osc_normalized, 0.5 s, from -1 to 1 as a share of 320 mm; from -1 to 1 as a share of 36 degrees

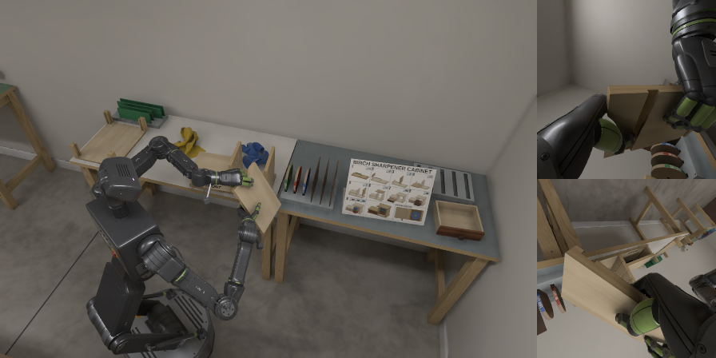R 537 -188 232, 94 33 4, -26 81 -53, 12, tips 17 29 124, 24 56 125, 5 57 125, -12 57 121, -27 55 109. L 547 -129 322, 79 -14 -60, -28 78 -56, 12, tips 15 -33 124, 24 -60 126, 6 -61 125, -10 -43 56, -22 -41 51. Base. Camera -171 -1032 1528, 48 51 -71, 74 -67 1

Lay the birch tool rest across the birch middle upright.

[0.003, -0.008, 0.008, -0.382, -0.135, -0.015, 1.00, 0.000, 0.000, 0.000, 0.000, 0.000, 0.000, 0.000, 0.000, 0.000, 0.000, 0.000, 0.000, 0.000, 0.000, 0.000, -0.016, 0.054, -0.045, -0.388, -0.132, -0.018, 0.99, 0.000, 0.000, 0.000, 0.000, 0.000, 0.000, 0.000, 0.000, 0.000, 0.000, 0.000, 0.000, 0.000, 0.000, 0.000, 0.000, 0.000, 0.000]
